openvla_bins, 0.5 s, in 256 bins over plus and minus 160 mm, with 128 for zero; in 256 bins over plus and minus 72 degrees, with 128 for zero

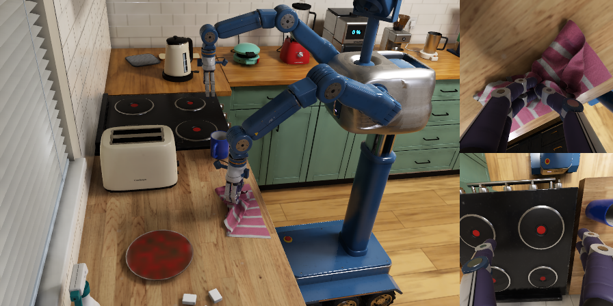R -97 -285 1771, -5 84 54, 19 54 -82, 126, tips 0 -75 146, 12 74 147, -12 74 147. L 18 156 1396, -5 84 54, 46 -46 76, 0, tips 0 7 147, 12 -7 148, -12 -5 148. Camera 931, 5 -84 -54

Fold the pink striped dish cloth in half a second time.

128 128 128 128 128 128 255 128 128 128 128 128 128 128 128 128 142 121 114 126 168 154 0 128 128 128 128 128 128 128 128 128
